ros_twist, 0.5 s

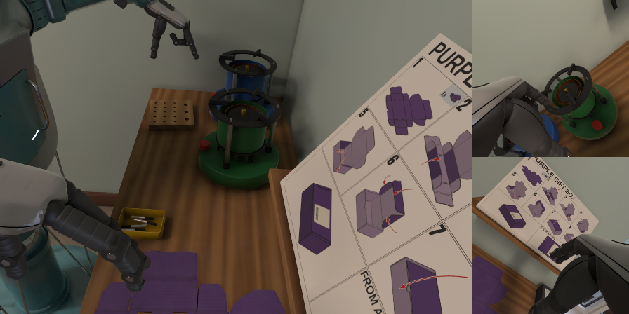R 523 -408 445, 29 0 -96, 96 0 29, 96, tips 15 -12 123, 21 106 124, 4 106 125. L 433 271 352, 5 0 -100, -98 -21 -5, 66, tips 15 8 124, 16 -101 125, 6 -43 74. Base. Camera 654 -555 710, -3 78 -63, 99 12 10

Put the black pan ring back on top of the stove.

right_twist: {linear: {x: 0.000, y: 0.000, z: 0.000}, angular: {x: 0.00, y: 0.00, z: 0.00}}
right_gripper: {position: 0.096}
right_thumb: {thumb_x: 0.000, thumb_y: 0.000, thumb_z: 0.000}
right_index: {index_x: 0.000, index_y: 0.000, index_z: 0.000}
right_middle: {middle_x: 0.000, middle_y: 0.000, middle_z: 0.000}
left_twist: {linear: {x: -0.002, y: 0.001, z: 0.002}, angular: {x: 0.00, y: 0.00, z: 0.00}}
left_gripper: {position: 0.066}
left_thumb: {thumb_x: 0.000, thumb_y: 0.000, thumb_z: 0.000}
left_index: {index_x: 0.000, index_y: 0.000, index_z: 0.000}
left_middle: {middle_x: 0.000, middle_y: 0.000, middle_z: 0.000}
cmd_vel: {linear: {x: 0.000, y: 0.000}, angular: {z: 0.000}}
